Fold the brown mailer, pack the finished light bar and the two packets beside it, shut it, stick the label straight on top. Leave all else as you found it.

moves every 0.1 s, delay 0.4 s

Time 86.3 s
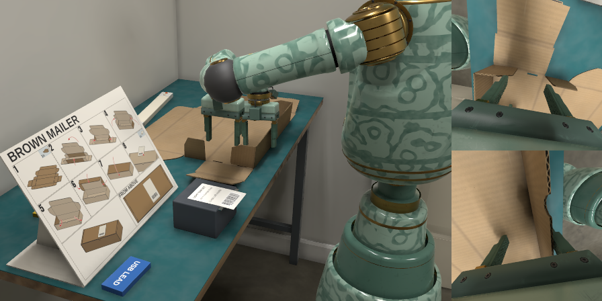C526 R530668607505598483593489465078e588606654 L502654585501600500407501537074e504586514

hold
hold
L500492500
L497482502500500499508
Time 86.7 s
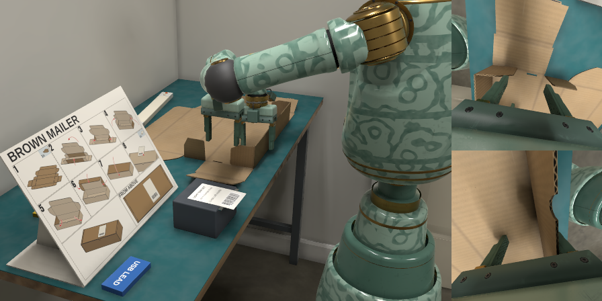C526 R529670608504599484593491464078e588608652 L502654585500600500407500537073e504586514

L481482507
L465491512500500500508
L456500515
L456507515500499500500
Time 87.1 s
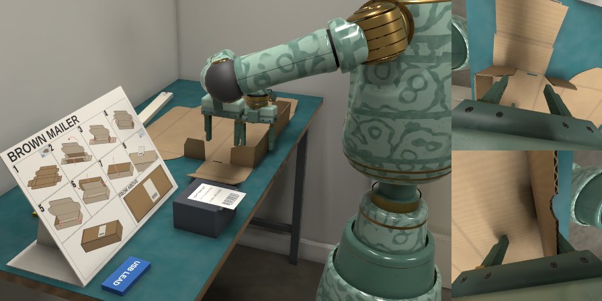C526 R529670608503599484593492464078e589608652 L502653585500600500407500537075e504585514

L470521510
L487533504
L497535501
L500527500
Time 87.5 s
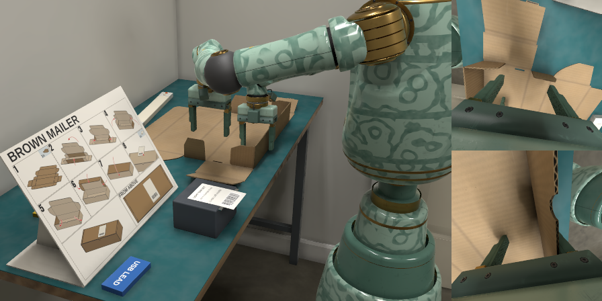C526 R529670608503599485593492464078e589608652 L491648589500600500407500537089e504582519

L503515499499500498500
L505504497498500494500
L506498497498500495500
L507496497
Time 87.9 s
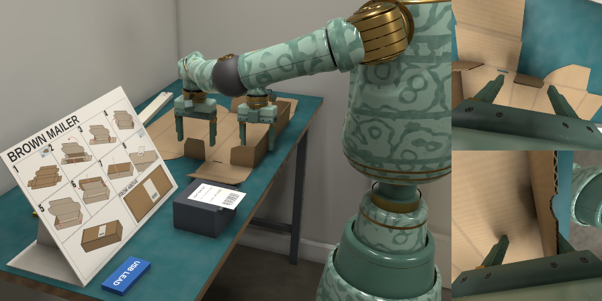C526 R529670608503599485593492464078e589608652 L483660592501600500407501536089e509589526

L509494498
L511492497
L515490495
L519488494
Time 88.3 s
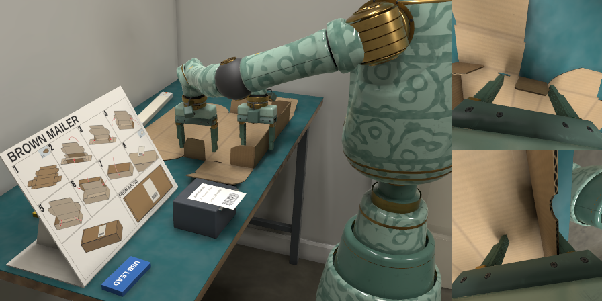C526 R529670608503599485593492464077e589608652 L485661591506600498407506536091e509589527

L524489492499500497507
L528491490499501496490
L530495489
L530500489498500495488
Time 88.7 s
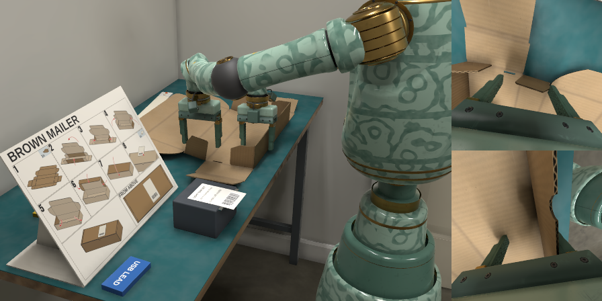C526 R529670608503599484593492464077e589608652 L488657590504600498407504536093e507587523

L528506490
L524510491498500496495
L520512492
L515513494
